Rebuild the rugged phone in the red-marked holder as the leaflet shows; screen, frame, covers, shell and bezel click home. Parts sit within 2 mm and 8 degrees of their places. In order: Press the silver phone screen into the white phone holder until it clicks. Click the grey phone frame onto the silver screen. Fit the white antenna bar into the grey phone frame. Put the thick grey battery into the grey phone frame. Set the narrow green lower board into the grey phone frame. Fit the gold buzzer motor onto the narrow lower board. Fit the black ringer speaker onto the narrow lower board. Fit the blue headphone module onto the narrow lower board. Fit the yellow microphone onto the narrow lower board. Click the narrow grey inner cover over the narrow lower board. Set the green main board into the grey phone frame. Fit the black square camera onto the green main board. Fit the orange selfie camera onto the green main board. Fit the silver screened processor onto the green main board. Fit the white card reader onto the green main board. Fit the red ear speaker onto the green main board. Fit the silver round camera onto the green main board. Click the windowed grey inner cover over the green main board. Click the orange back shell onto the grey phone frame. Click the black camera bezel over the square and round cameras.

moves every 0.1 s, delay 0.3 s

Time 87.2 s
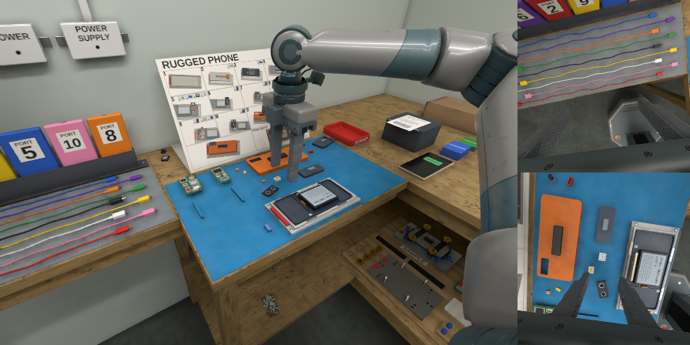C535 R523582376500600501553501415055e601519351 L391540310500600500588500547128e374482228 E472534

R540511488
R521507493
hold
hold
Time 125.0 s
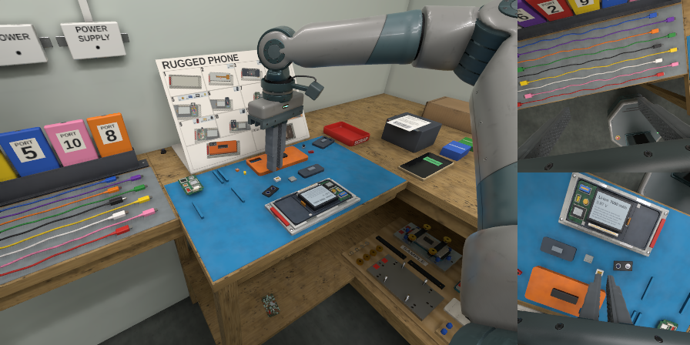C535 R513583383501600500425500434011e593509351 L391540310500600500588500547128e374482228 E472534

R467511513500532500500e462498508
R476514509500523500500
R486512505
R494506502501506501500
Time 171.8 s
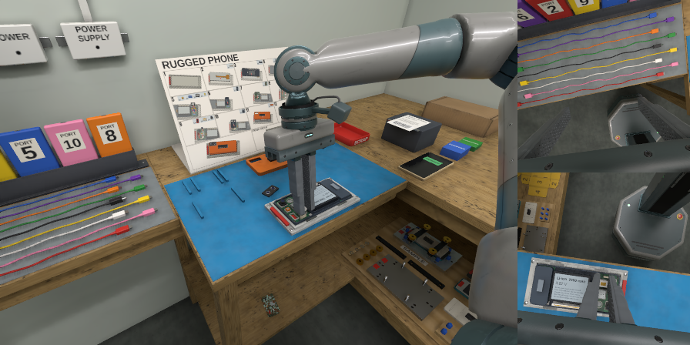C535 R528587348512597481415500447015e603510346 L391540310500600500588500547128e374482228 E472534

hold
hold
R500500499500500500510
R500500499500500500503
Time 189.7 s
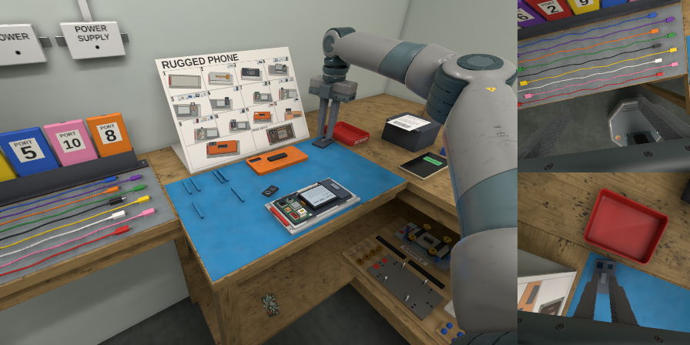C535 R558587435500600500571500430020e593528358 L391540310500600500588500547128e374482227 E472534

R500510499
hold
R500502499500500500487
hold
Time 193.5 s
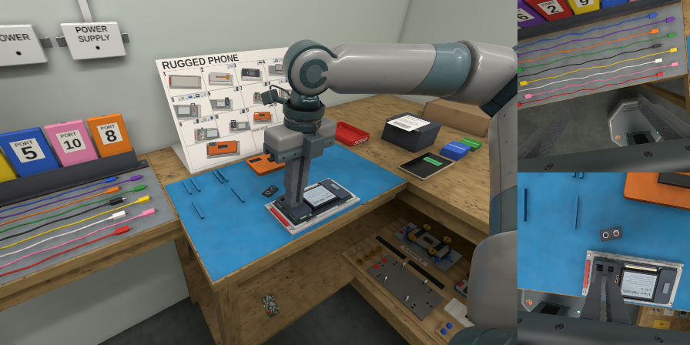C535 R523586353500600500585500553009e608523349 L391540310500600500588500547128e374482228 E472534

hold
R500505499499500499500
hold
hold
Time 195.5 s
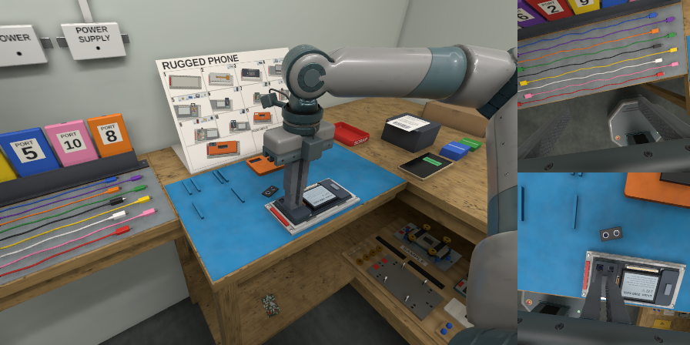C535 R523587353500600499585501552009e608524350 L391540311500600500588500547128e374483228 E472534

R500501499
R500503499
R500505499
hold
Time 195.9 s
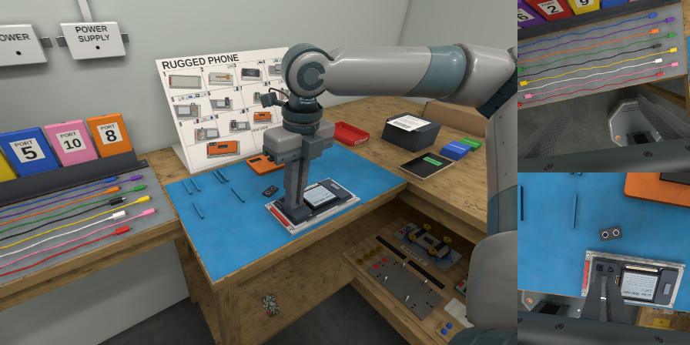C535 R523587353501600498585500553009e608524350 L391540311500600500588500547128e374482228 E472534

hold
hold
R501501500
R501498500
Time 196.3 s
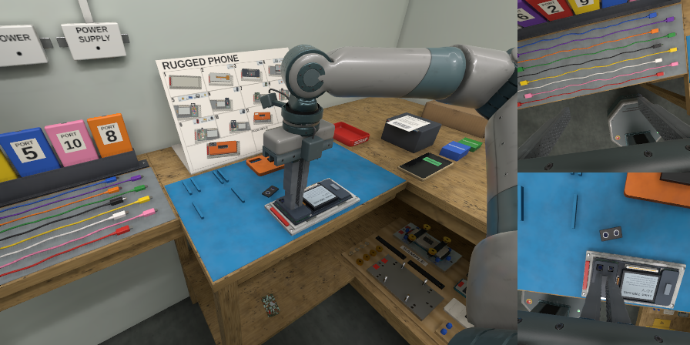C535 R523587353500600499585500552009e608524350 L391540311500600500588500547128e374482228 E472534

Re497496500
hold
R500500499
R500501499
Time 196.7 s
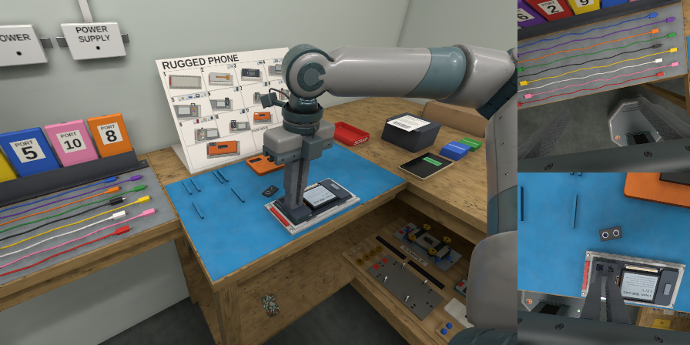C535 R523587353501600498585500553009e608524350 L391540311500600500588500547128e374482228 E472534

R500503499
R500505499
hold
hold
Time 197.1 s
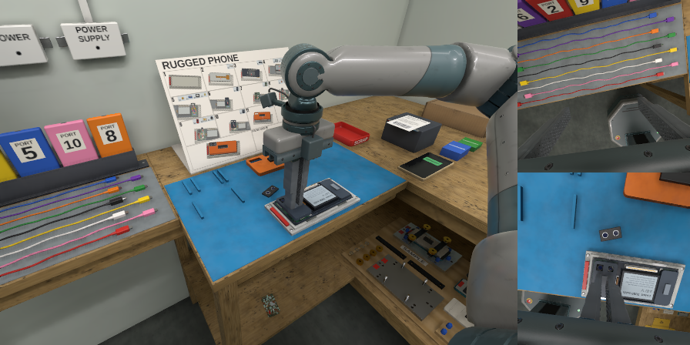C535 R523587353501600498585500553009e608523350 L391540311500600500588500547128e374482228 E472534

R501505500
hold
hold
R502501499
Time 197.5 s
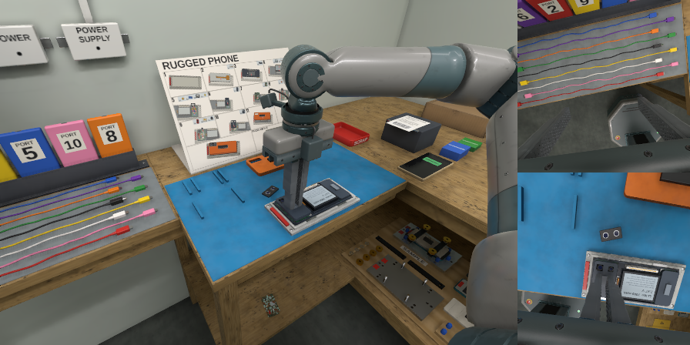C535 R523587353500600499585500553009e608524350 L391540311500600500588500547128e374483228 E472534

R502498498
hold
R502498498
R502499498
R501501498
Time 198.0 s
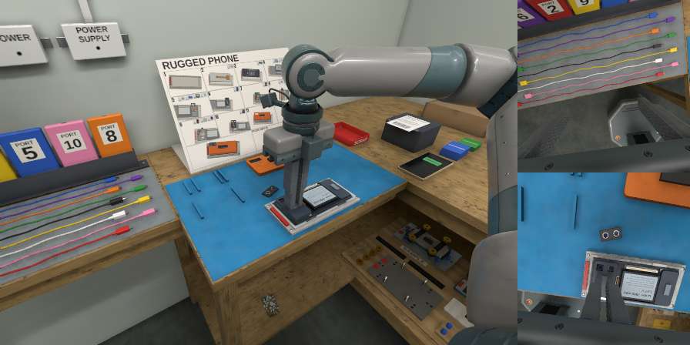C535 R523587353500600499585501553009e608524350 L391540311500600500588500547128e374483228 E472534

R500503499
R500505499
hold
hold
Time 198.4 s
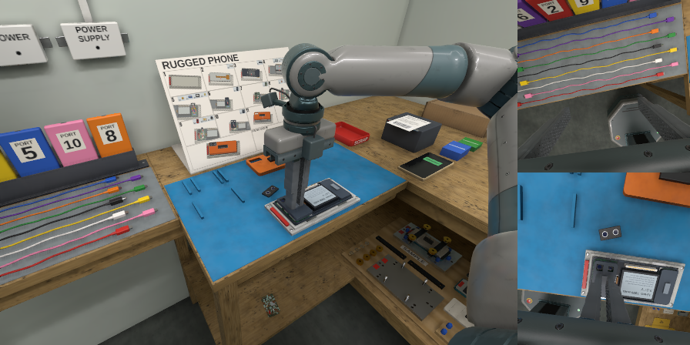C535 R524587353501600498585500552009e608524350 L391540310500600500588500547128e374482228 E472534

hold
R500501499
R500498499
R500497500
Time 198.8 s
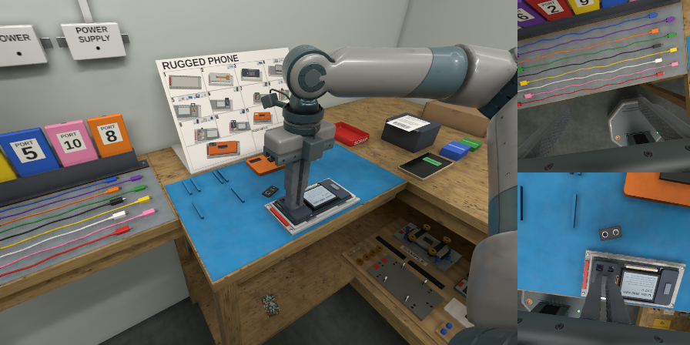C535 R524587353500600499585501552009e608524350 L391540311500600500588500547128e374483228 E472534

hold
R500499499
R500501499
R500503499
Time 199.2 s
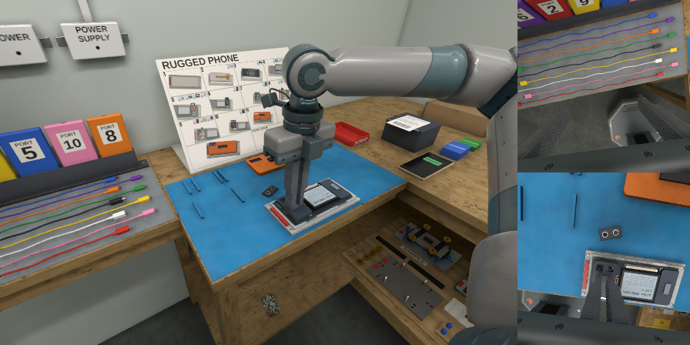C535 R524587353500600498585501552009e608524350 L391540311500600500588500547128e374482228 E472534

R500505499
hold
hold
hold
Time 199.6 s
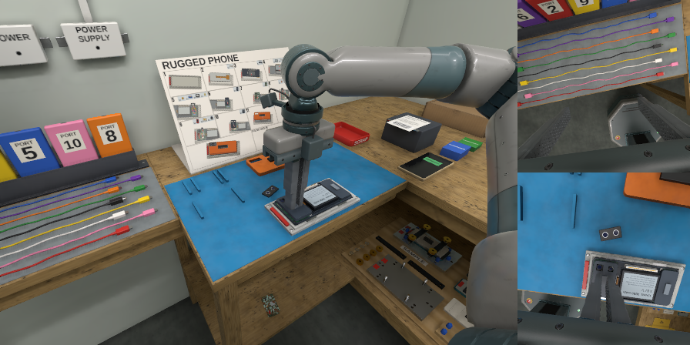C535 R523587353501600498585500553009e608524350 L391540310500600500588500547128e374482228 E472534

R501501499499500499500
R501498499
R500497499
R500498498
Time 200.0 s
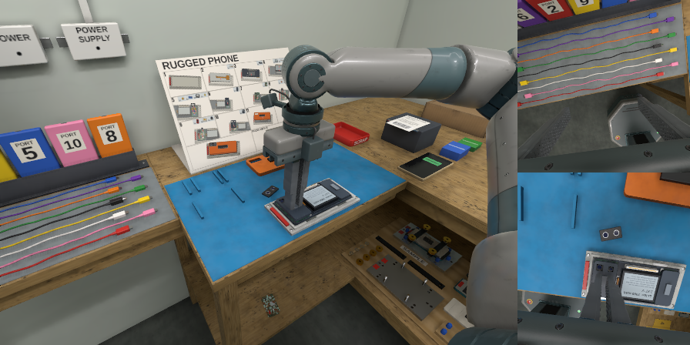C535 R523587353500600498585501552009e608524350 L391540311500600500588500547128e374483228 E472534

R500499498
R500501498
R500503499
R500505499
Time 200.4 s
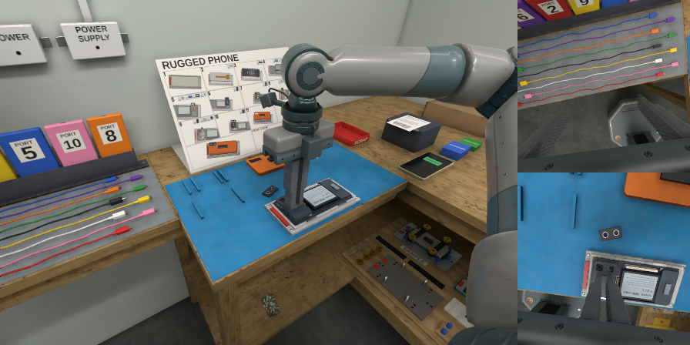C535 R523587353501600498585501552009e607524350 L391540311500600500588500547128e374482228 E472534

hold
hold
hold
R500506499
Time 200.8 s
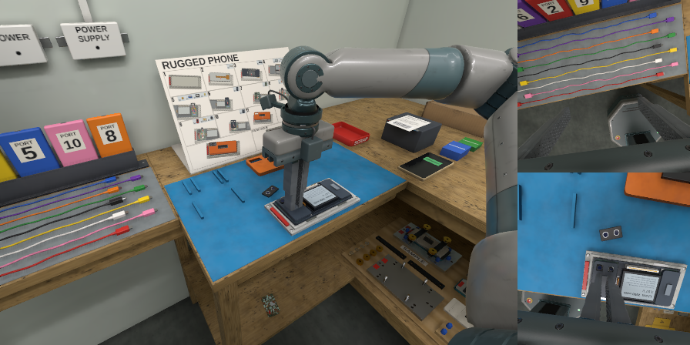C535 R523588353501600498585500552009e607524350 L391540310500600500588500547128e374482228 E472534

R499510499
R499513499e498503502
R499515498
R499516498
hold
R499508498
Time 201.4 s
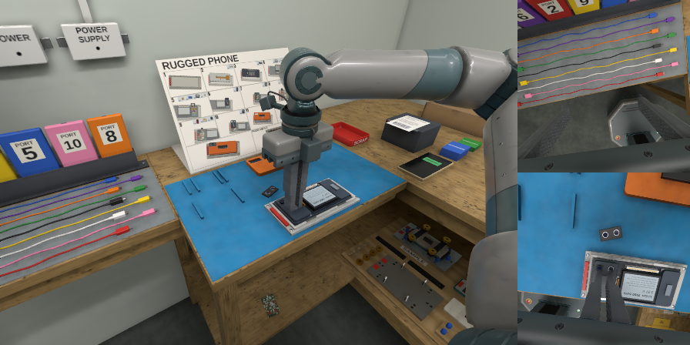C535 R523588353501600498585500552009e607525351 L391540311500600500588500547128e374483228 E472534

R499501498
R499499498
hold
hold
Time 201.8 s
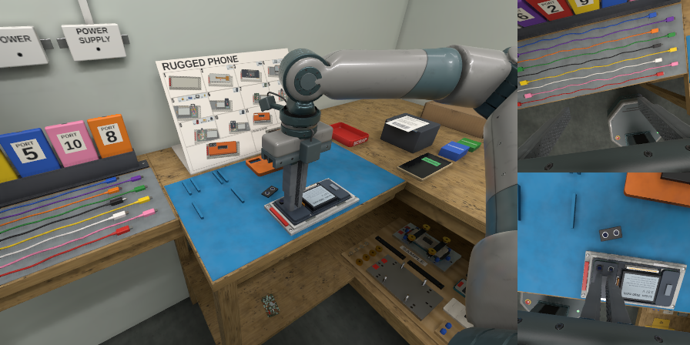C535 R523588354501600499585499552009e607524351 L391540311500600500588500547128e373483229 E472534

hold
hold
R499499498499500500500
R500499499500500500500
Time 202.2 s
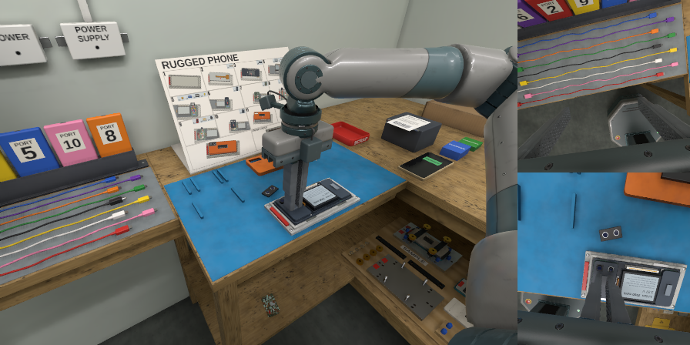C535 R523588353501600498585500552009e607524350 L391540311500600500588500547128e374482228 E472534

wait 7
R500499499500500500505
R500499499500500500503
hold
R500496499
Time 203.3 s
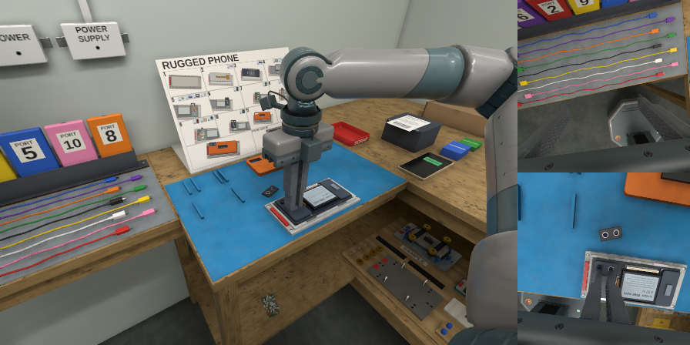C535 R523588353501600498585500552009e607524350 L391540310500600500588500547128e374482228 E472534

R499490498499500500500
R499486503499504500500
R498485511499511500516
R497488523500521500500
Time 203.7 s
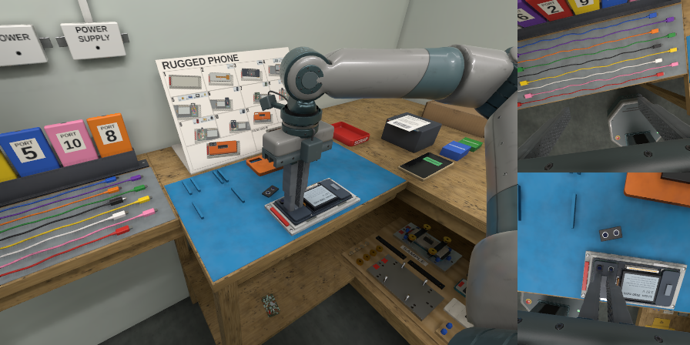C535 R523588353501600498585500552012e607524350 L391540310500600500588500547128e374482228 E472534

R497492534501530500500
R496495542501536500500e492496503
R496497546501539500500e490496504
R496498548501540500500e488495505
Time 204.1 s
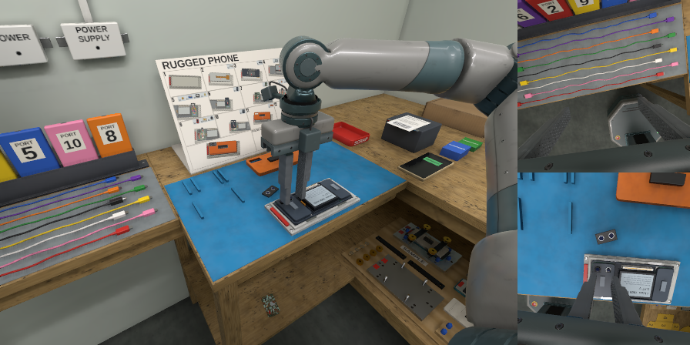C535 R523584356501600497590500544028e606523350 L391540310500600500588500547128e374482228 E472534

R496499548502541500500e486496506
R496499548502541500500e484496507
R496499548502541500500e482496507
R496499548502540500500
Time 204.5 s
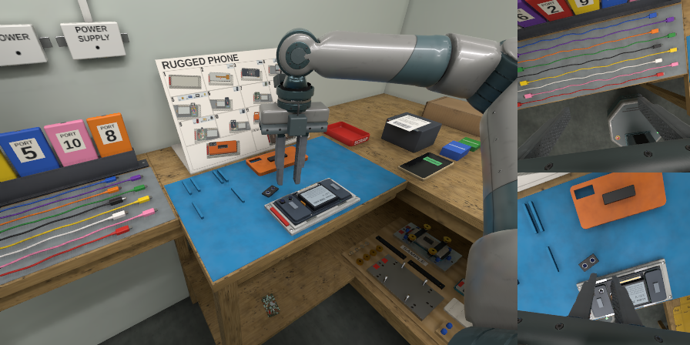C535 R521583369500600497600500505028e604521351 L391540310500600500588500547128e374482228 E472534

R496499548502540499500
R496499548501540499500
R496499548501541499500e473496510
R496504544501537499500e474498509
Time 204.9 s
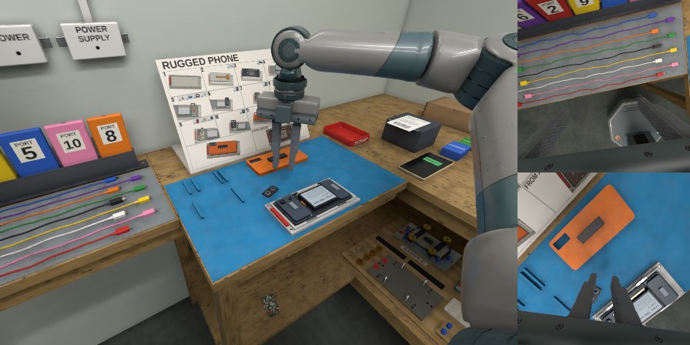C535 R520583383499600498594500467028e599520353 L391540310500600500588500547128e374483228 E472534

R497510537502532499500
R498512526502523500500
hold
R500504506
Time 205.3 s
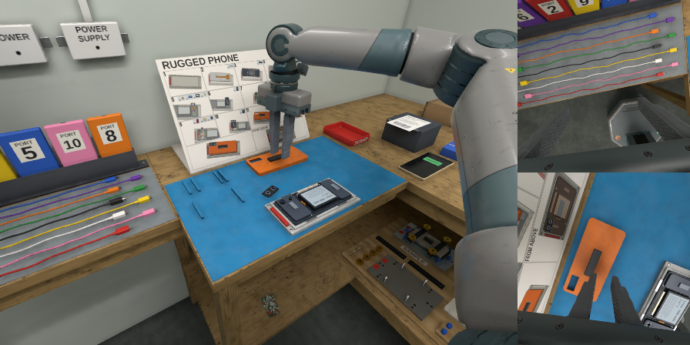C535 R519583398500600499571499429028e591519356 L391540310500600500588500547128e374482227 E472534

hold
hold
hold
R500504499
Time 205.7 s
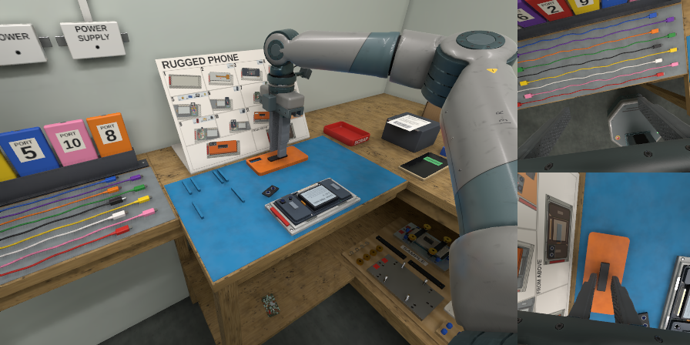C535 R518586407500600500551500414028e588520357 L391540310500600500588500547128e374482227 E472534

R500509499
R500511499
R500510500
R500506499
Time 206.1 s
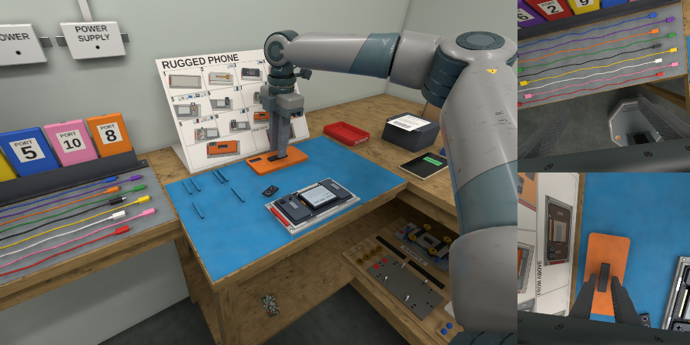C535 R518587407500600500551501414028e588520357 L391540310500600500588500547128e374482227 E472534

hold
hold
hold
R500499499500500500482
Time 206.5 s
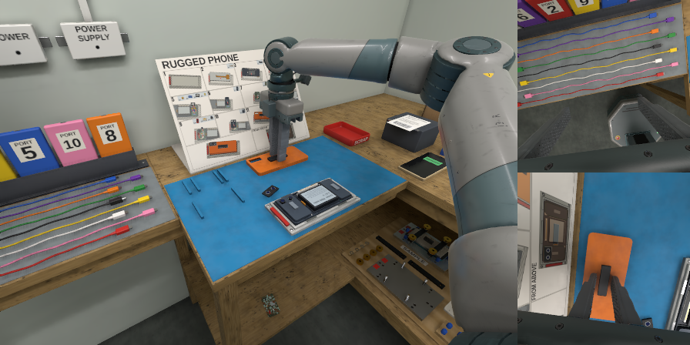C535 R518590407500600500551501414028e589522358 L391540310500600500588500547128e374482227 E472534

hold
hold
hold
R500493499
R500484499500500500493
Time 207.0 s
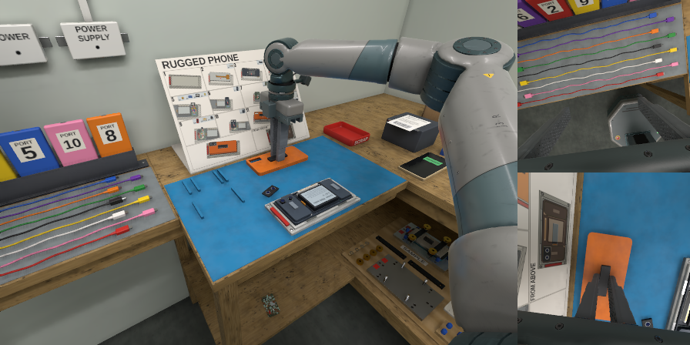C535 R518590407500600500551501414017e589522358 L391540310500600500588500547128e374482227 E472534

R503475492
R507471481e509486492
R514474464e522487487
R519481448e533490483
R524488436499499500500e542497480
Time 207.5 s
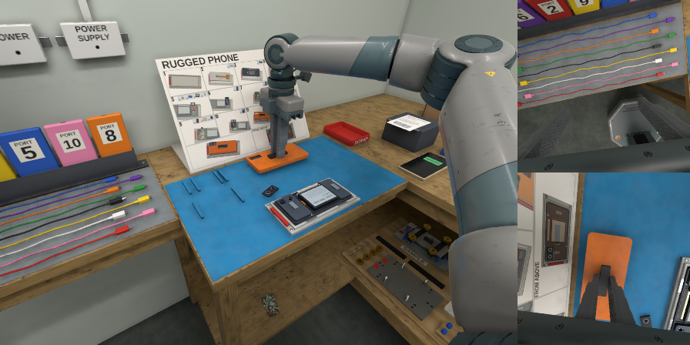C535 R518587407500600500551500414017e589521357 L391540310500600500588500547128e374482227 E472534

R526494429e544502479
R527497426e544505478
R527499425499499499500e542507478
R526502430499499499500e537509480
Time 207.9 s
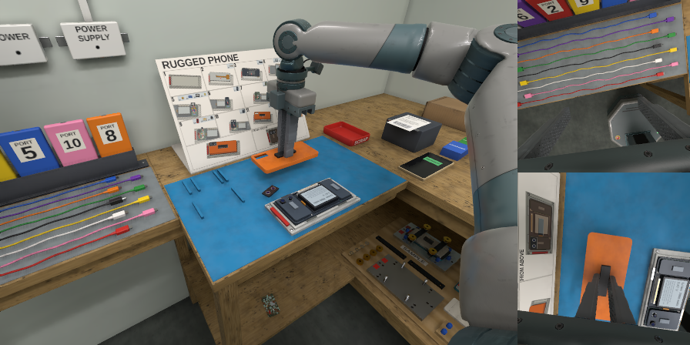C535 R523581394500600501551501414017e599517352 L391540310500600500588500547128e374482227 E472534

R522509440e531512484
R516511456e522511489
R509509474e512506494
Re504502498
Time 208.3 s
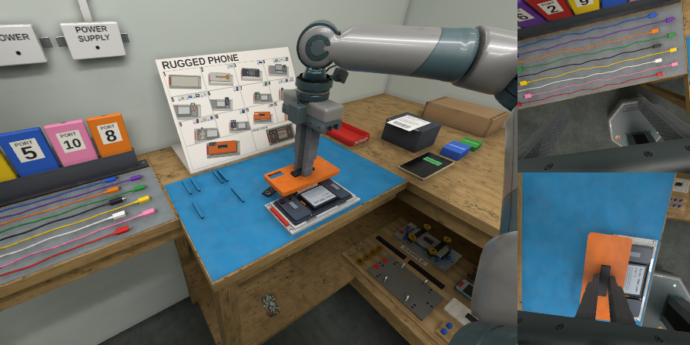C535 R532580371500600501552501415017e613519345 L391540310500600500588500547128e374482228 E472534

R501501495
hold
hold
hold
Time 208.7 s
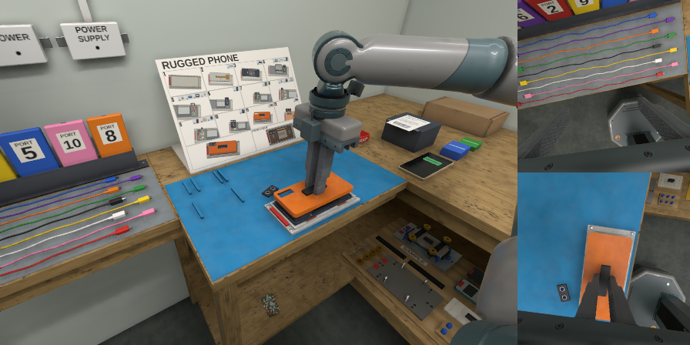C535 R536583361500600501552500415017e618522342 L391540311500600500588500547128e374482228 E472534

R501502499500500501500
R501505499
R501507499
R500506499
R500505499
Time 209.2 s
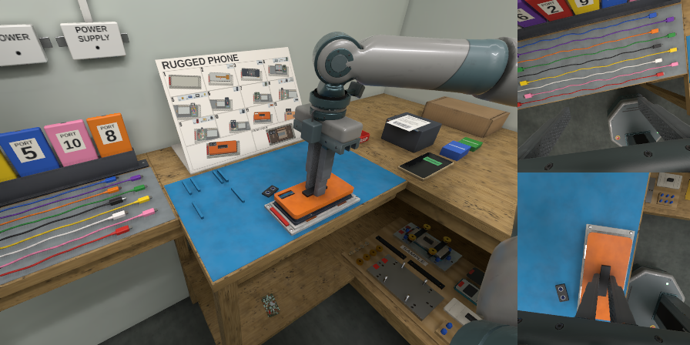C535 R536584360500600500552500415017e618522342 L391540311500600500588500547128e374482228 E472534

R500504499
R500503499
hold
hold
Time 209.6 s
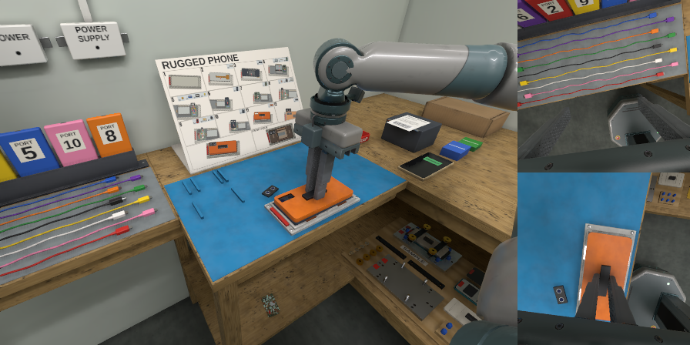C535 R536586360499600500552500415017e619523342 L391540311500600500588500547128e374482228 E472534

R500507499
R500512499
R500515499
R500518499
R500519499
R500517499
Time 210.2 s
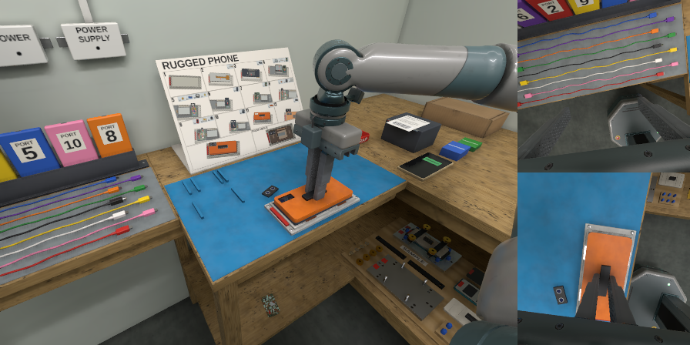C535 R536586361500600501552501415017e619524342 L391540311500600500588500547128e374483228 E472534

R500509499
R501501499
R501499499
hold
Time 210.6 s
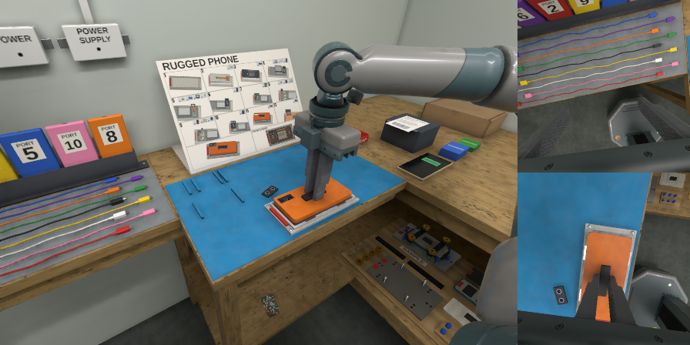C535 R536587361499600501552501415017e619524343 L391540311500600500588500547128e373483229 E472534

R500499498
hold
hold
hold
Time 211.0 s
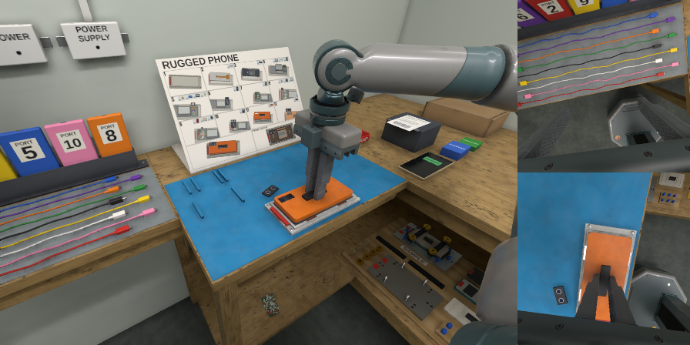C535 R536586361500600501552501415017e619524342 L391540311500600500588500547128e374482228 E472534

R500499499499499501510
R500499499499499501503
R500496499
R500490499500500500500
R488485505500495500500
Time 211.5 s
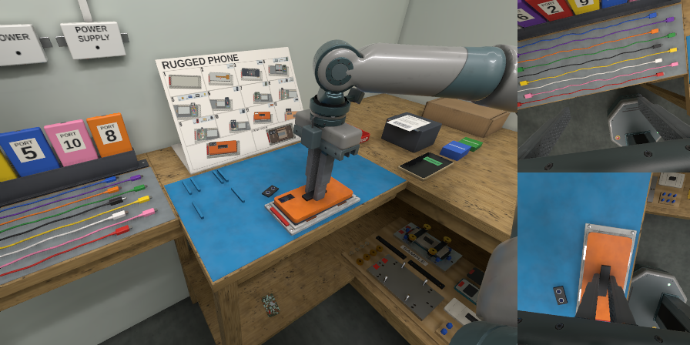C535 R536586360500600500553501415027e619524342 L391540311500600500588500547128e374482228 E472534

R465484515501487499500e463478518
R443494525500478499512e442475529
R429510531501473499500e428481535
R437518527500475499500
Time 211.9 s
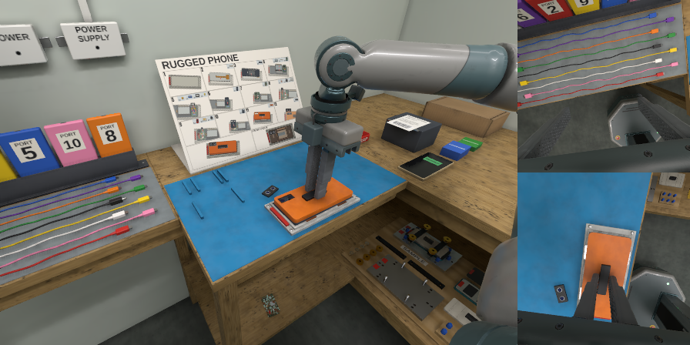C535 R536585360499600500553500415020e619523342 L391540310500600500588500547128e374482228 E472534

R458516517501483500500
hold
hold
R499500500
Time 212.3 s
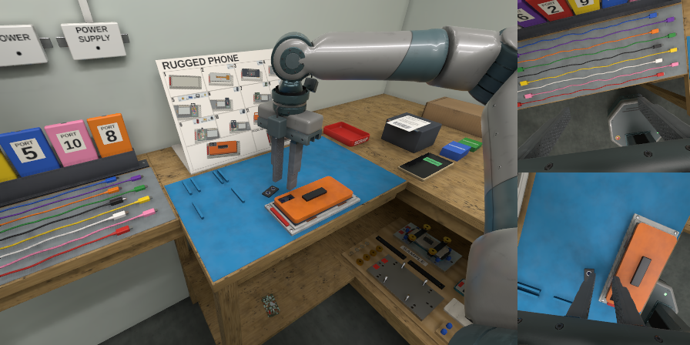C535 R517585369501600499573499431032e600517351 L391540311500600500588500547128e374482228 E472534

hold
hold
hold
hold
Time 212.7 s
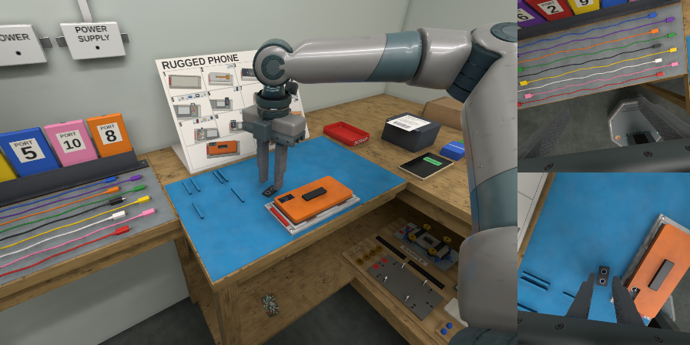C535 R512587371500600500578500437032e595517354 L391540310500600500588500547128e374482228 E472534

hold
R500507499
R500514499
R501517499
R501513500
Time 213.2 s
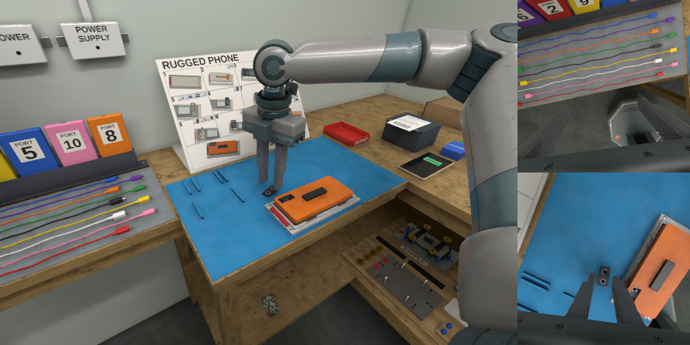C535 R512587371500600500578500437032e595517354 L391540310500600500588500547128e374482228 E472534

R501507500
R500503499500500500478
hold
hold
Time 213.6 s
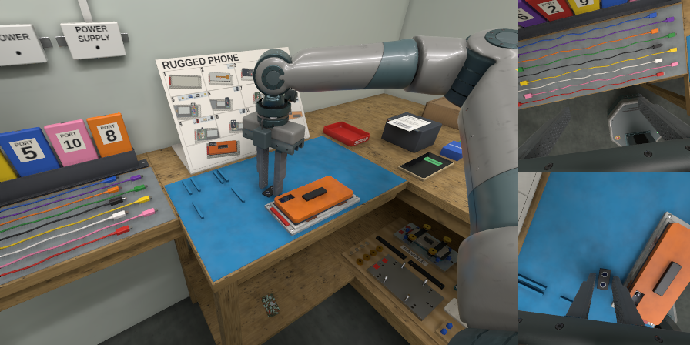C535 R512592371500600500578500437032e595519354 L391540310500600500588500547128e374482228 E472534

hold
R500498499
R500489499
R501479497500501500500
R508470486500509500500e508485491
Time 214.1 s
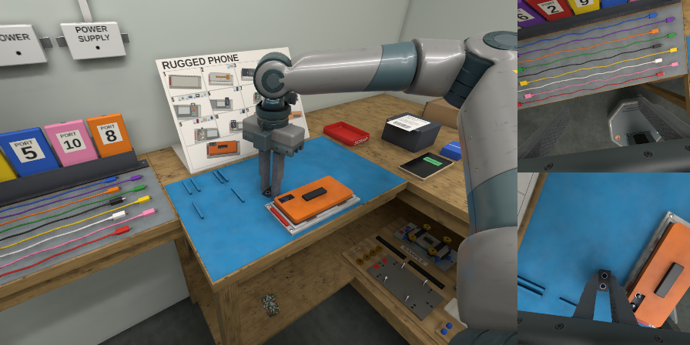C535 R512593371500600500578500437021e595520355 L391540310500600500588500547128e374482228 E472534

R516468472500518500500e517484486
R522478461500526500500e524487483
R524491459500528500500e525494485
R518500469499521500500
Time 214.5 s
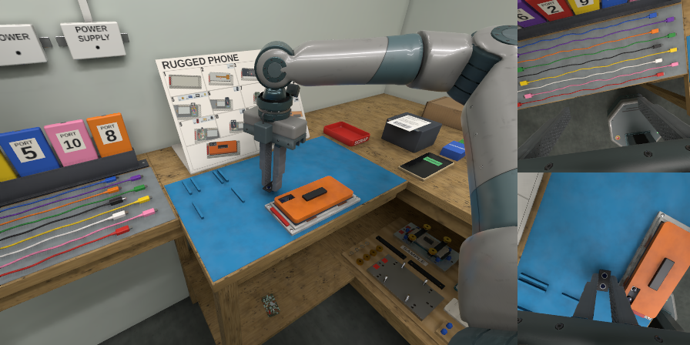C535 R513587370500600500575500434021e596518353 L391540310500600500588500547128e374482227 E472534

R510502482
hold
hold
hold
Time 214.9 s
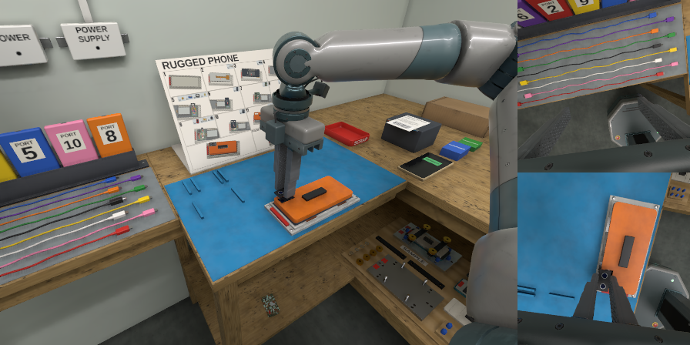C535 R519584359500600501555501416021e603515349 L391540310500600500588500547128e374482228 E472534

hold
R501502499
R501504499
R501505499
R500505499
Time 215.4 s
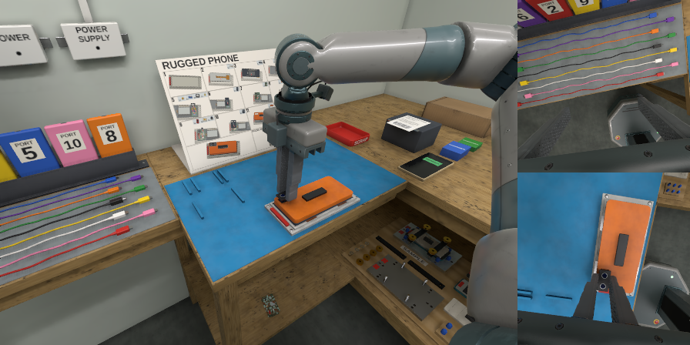C535 R520584358500600500553500415021e605515348 L391540310500600500588500547128e374482228 E472534

R500505499
R500504499
R500503499
hold
